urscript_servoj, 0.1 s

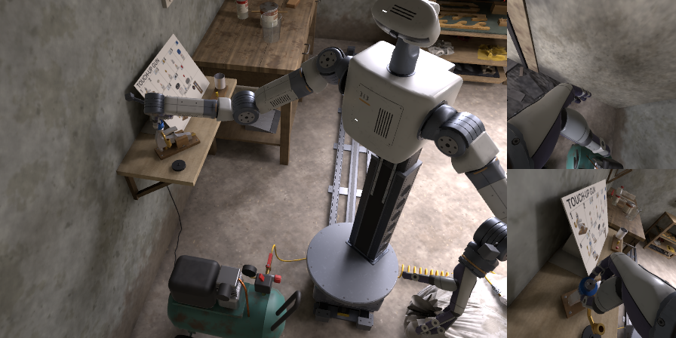R joints 50 34 15 46 -32 -100 107, 516 -710 169, 17 -22 -96, -81 -59 0, 21, tips 14 21 124, 15 70 125, 6 45 63, -10 42 57, -21 41 52. L joints -4 55 33 125 -118 82 -73, 493 412 351, 61 -64 -47, -45 -76 46, 96, tips 15 12 123, 21 -106 124, 4 -106 125, -13 -107 122, -28 -104 102. Torso joints 813. Base. Camera 984 483 1215, -42 -53 -74, -76 65 -3
servoj([0.8745, 0.5871, 0.2584, 0.8033, -0.5530, -1.7469, 1.8760]) # right
rq_move(199) # right
set_thumb([0.014, 0.021, 0.124]) # right
set_index([0.015, 0.070, 0.125]) # right
set_middle([0.006, 0.045, 0.063]) # right
set_ring([-0.010, 0.042, 0.057]) # right
set_little([-0.021, 0.041, 0.052]) # right
servoj([-0.0660, 0.9675, 0.5715, 2.1903, -2.0612, 1.4262, -1.2775]) # left
rq_move(0) # left
set_thumb([0.015, 0.012, 0.123]) # left
set_index([0.021, -0.106, 0.124]) # left
set_middle([0.004, -0.106, 0.125]) # left
set_ring([-0.013, -0.107, 0.122]) # left
set_little([-0.028, -0.104, 0.102]) # left
set_torso([0.813])
set_base([0.000, 0.000, 0.0000])

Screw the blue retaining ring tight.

servoj([1.0428, 0.5888, 0.2342, 0.5380, -0.6281, -1.7577, 2.0755]) # right
rq_move(192) # right
set_thumb([0.015, 0.018, 0.124]) # right
set_index([0.015, 0.073, 0.125]) # right
set_middle([0.006, 0.044, 0.065]) # right
set_ring([-0.009, 0.040, 0.058]) # right
set_little([-0.021, 0.040, 0.053]) # right
servoj([-0.0662, 0.9673, 0.5729, 2.1919, -2.0600, 1.4273, -1.2771]) # left
set_base([0.000, 0.000, 0.0001])
